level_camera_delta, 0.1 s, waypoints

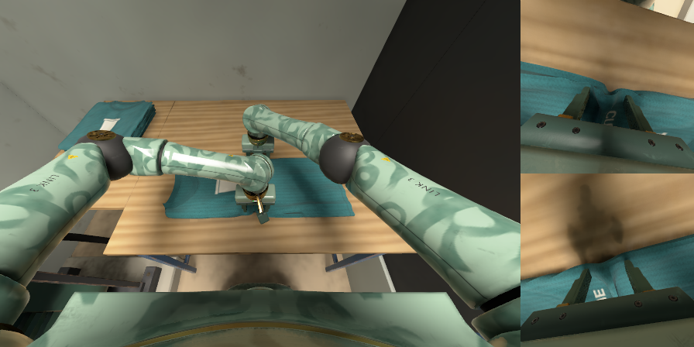R -8 538 445, -1 100 7, 100 1 -1, 61. L -14 540 237, -1 100 0, -100 -1 -1, 60. Base. Head 0 55. Camera 564, 0 82 57, 100 0 0

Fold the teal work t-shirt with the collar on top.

R500513500 L501509500500501500500 B500500500 E503496
